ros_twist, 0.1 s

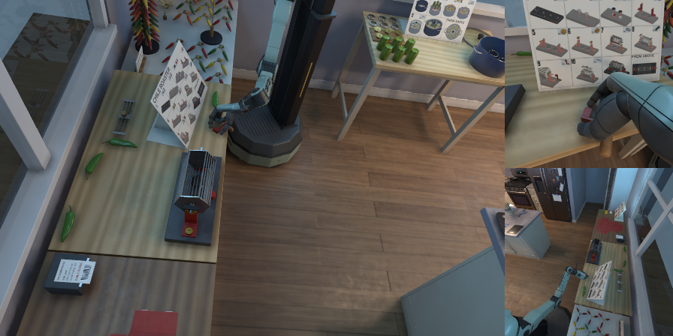R 586 432 19, 48 32 -82, 55 -84 0, 26, tips 20 25 149, 19 88 150, 8 53 89, -13 49 80. Base. Camera 1072 1476 1352, -34 -47 -81, -91 40 15

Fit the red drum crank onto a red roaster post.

twist: {linear: {x: 0.000, y: 0.000, z: 0.000}, angular: {x: 0.00, y: 0.00, z: 0.00}}
gripper: {position: 0.023}
thumb: {thumb_x: -0.003, thumb_y: 0.027, thumb_z: 0.000}
index: {index_x: 0.000, index_y: -0.021, index_z: 0.000}
middle: {middle_x: 0.000, middle_y: 0.000, middle_z: 0.000}
ring: {ring_x: 0.000, ring_y: 0.000, ring_z: 0.000}
cmd_vel: {linear: {x: 0.000, y: 0.000}, angular: {z: 0.00}}
